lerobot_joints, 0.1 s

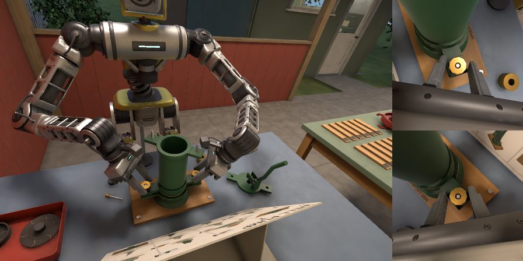R joints 32 36 -42 109 55 -72 -10, 459 -90 80, 30 48 -82, 84 -54 0, 38. L joints 57 27 -60 72 92 -88 -83, 464 76 82, -29 -49 -82, -86 51 0, 38. Torso joints 399. Base. Camera 846 -137 570, -73 36 -58, 37 92 11
{"right_j1.pos": 31.6, "right_j2.pos": 35.8, "right_j3.pos": -42.5, "right_j4.pos": 108.5, "right_j5.pos": 54.7, "right_j6.pos": -71.5, "right_j7.pos": -10.4, "right_grip.pos": 35, "left_j1.pos": 56.9, "left_j2.pos": 26.5, "left_j3.pos": -60.4, "left_j4.pos": 72.5, "left_j5.pos": 92.4, "left_j6.pos": -88.3, "left_j7.pos": -82.8, "left_grip.pos": 35, "t1.pos": 399.3, "forward.pos": 0.0, "left.pos": 0.0, "turn_left.pos": 0.0}

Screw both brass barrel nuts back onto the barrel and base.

{"right_j1.pos": 42.3, "right_j2.pos": 37.0, "right_j3.pos": -49.5, "right_j4.pos": 95.4, "right_j5.pos": 78.1, "right_j6.pos": -73.1, "right_j7.pos": -44.3, "right_grip.pos": 35, "left_j1.pos": 49.7, "left_j2.pos": 35.2, "left_j3.pos": -57.5, "left_j4.pos": 89.6, "left_j5.pos": 85.1, "left_j6.pos": -73.2, "left_j7.pos": -53.0, "left_grip.pos": 35, "t1.pos": 399.9, "forward.pos": 0.0, "left.pos": 0.0, "turn_left.pos": 0.0}
